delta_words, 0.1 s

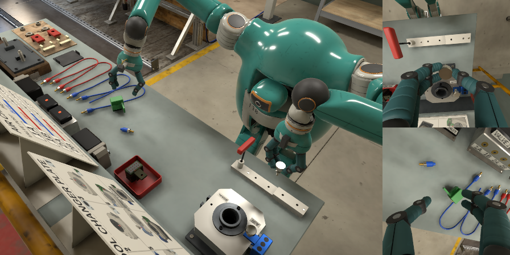R -220 668 848, -26 96 -11, -94 -22 26, 59, tips 0 -38 146, 12 37 147, -12 38 147. L 260 600 455, 1 100 -1, 64 -1 -77, 16, tips 0 18 145, 12 -15 147, -12 -15 146. Base. Camera 803, 3 72 70, 100 -4 0

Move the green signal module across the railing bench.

R left 7 down 6 away 10 tipnear 3 cw 8 tipleft 1 open 1t500500500i500500500m500501500 L right 0 close 15t500477489i500518493m500517493 B500500500
